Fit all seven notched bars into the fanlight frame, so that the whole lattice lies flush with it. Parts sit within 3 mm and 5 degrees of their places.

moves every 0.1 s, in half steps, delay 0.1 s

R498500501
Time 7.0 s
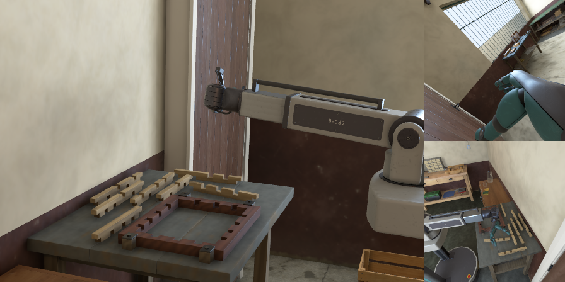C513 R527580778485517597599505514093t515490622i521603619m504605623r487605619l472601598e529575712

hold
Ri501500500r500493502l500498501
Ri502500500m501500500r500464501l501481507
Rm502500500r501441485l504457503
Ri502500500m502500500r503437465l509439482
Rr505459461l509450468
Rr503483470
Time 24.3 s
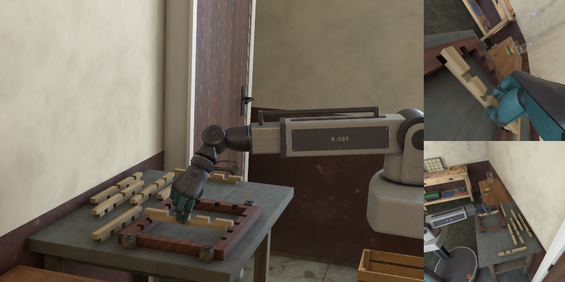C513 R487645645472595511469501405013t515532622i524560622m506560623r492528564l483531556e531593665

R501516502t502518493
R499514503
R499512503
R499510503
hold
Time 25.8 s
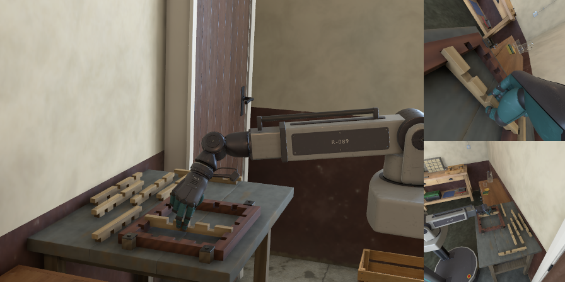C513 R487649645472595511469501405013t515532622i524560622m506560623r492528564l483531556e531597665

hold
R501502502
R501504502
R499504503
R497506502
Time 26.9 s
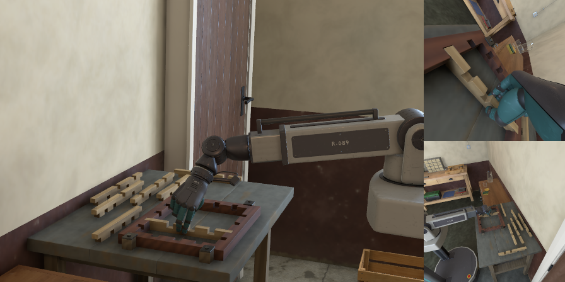C513 R488652645471595510469501405014t515532622i523560622m507560623r492528564l483531556e532599665

Rt501509497i499497499m500495498r500500499
Rt500499500i500499500m500499500r500500499
Ri500501500m500501500r499500500
Rr499500500
R499500503t500500499i500501501m500501500r500500499
Rt500499500i500502501m500501500r500500499
Rt500496500i500506501m500506500r501500500l500500501
Rt500496500i500506500r500500503l500500502
Rt500498500i500504500r499502509l499500507
R498494501l500500510
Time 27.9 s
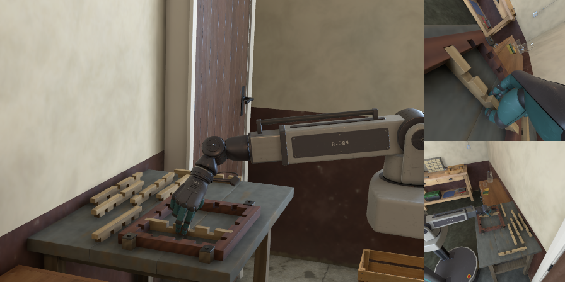C513 R488652645471595510469501405025t515527622i524567623m507567623r492528566l483531557e532599665

R498478501r499502509l500500510
R499458506500502500500r500500504l500501508
R496436515500506500500t500501500r500501503
R490430531501514502500t500498500i500503500m500503500
R482448551501524502500r500501501l500501502
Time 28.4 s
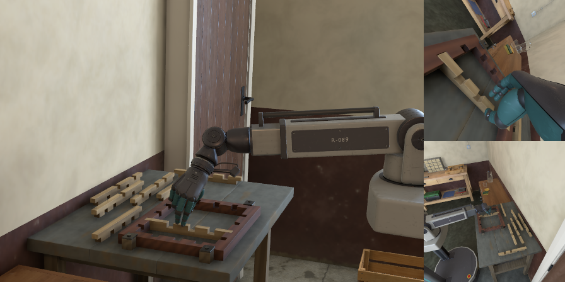C513 R487644646472595511467501406025t515527622i524567623m507567623r491530577l482531569e532592665

R477472565499532503500
R473488570501536504500
R474498571503538505500
R476502570505536504500
R474502569502536503500
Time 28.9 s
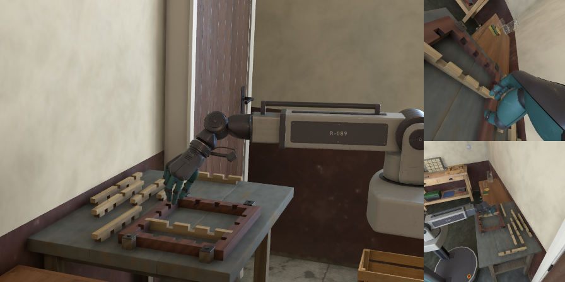C513 R481636664474594521439501421030t514525622i524570623m507570623r491532579l482532570e532586674

R473500570502536503500
R474500569505536504500
R476502570505536504500
R474502569505536504500
R473502570504536502500
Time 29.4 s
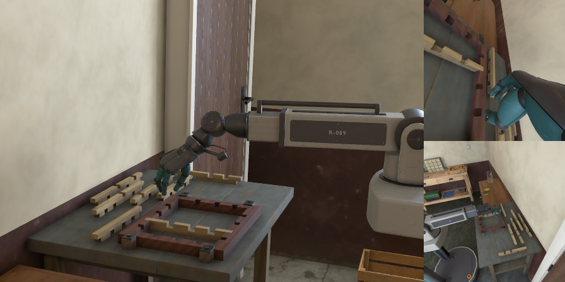C513 R475636682479593530418500443031t514525622i524570623m507570623r491532579l482532570e530586679

R473502570504536502500
R474502571507536503500
R473500570506536501500
R473500570506536501500
R473502570506536501500
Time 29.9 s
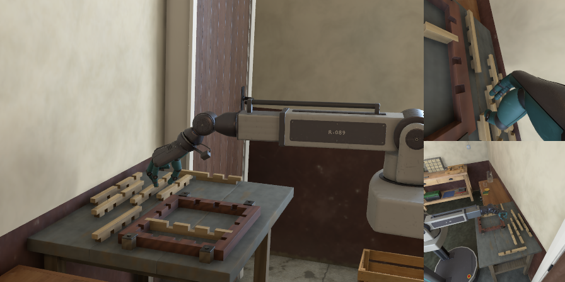C513 R467636703491591539403501477031t514525622i524570623m507570623r491532579l482532570e521587686

R473502570506536501500
R471502571506536501500
R473502570506536501500
R473504570507536500500
R473512567506534498500
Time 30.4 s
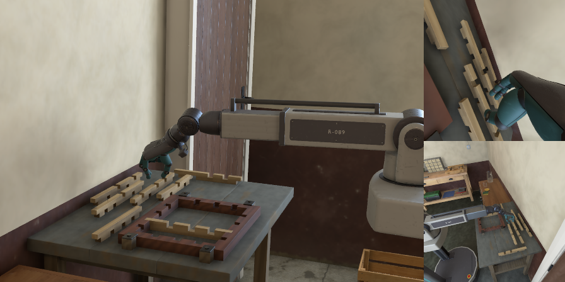C513 R461636720504590544400500508031t514525622i524570623m507570623r491532579l482532570e511588692

R476522558504530499500
R484528537503520501500
R493526522503510501500
R498516508
hold
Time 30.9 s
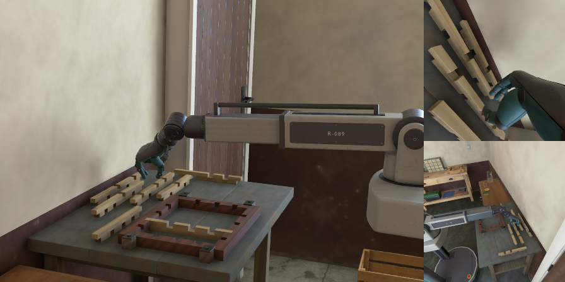C513 R457641732514589544405500530031t514525622i524570623m507570623r491532579l482532570e501593697

hold
hold
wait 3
R501506502
R502516503
R502530503502502499500
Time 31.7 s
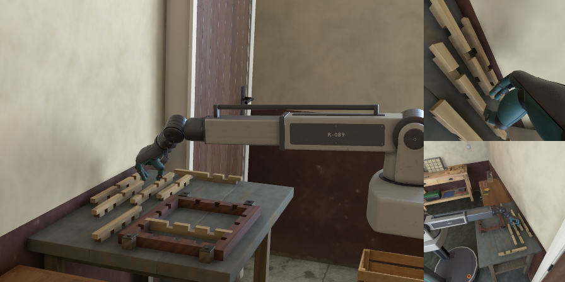C513 R457643733514588545405500530031t514525622i524570623m507570623r491532579l482532570e501595697

R502538503t501503500i500498500m500498500
R501536502t501506500i500495500m500494500
R499524503i500495500
R498514501t500505500i500495500m500494500
Rt500505500i500494500m500494500
